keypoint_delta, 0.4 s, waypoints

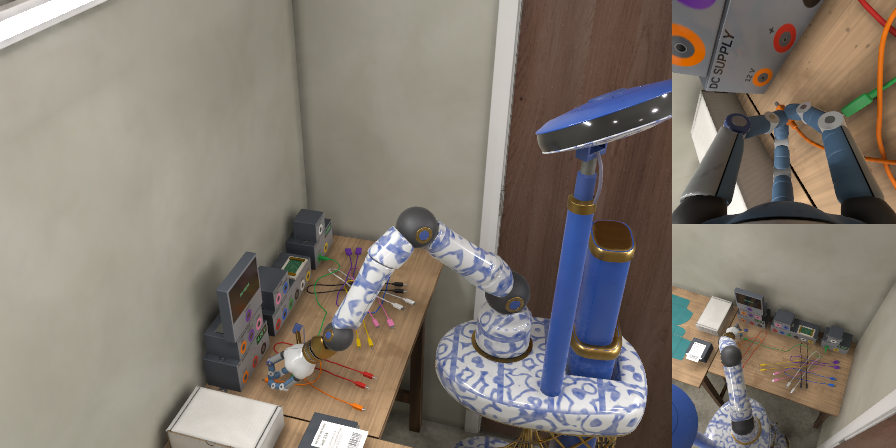R -221 1307 1312, -70 69 16, 67 72 -16, 1, tips 0 -3 142, 11 3 146, -11 2 146. Base. Camera 2189, -2 54 84, 100 4 0

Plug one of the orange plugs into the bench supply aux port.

R474513500501495518506502514t500506497i479493487m520492487 B500500500
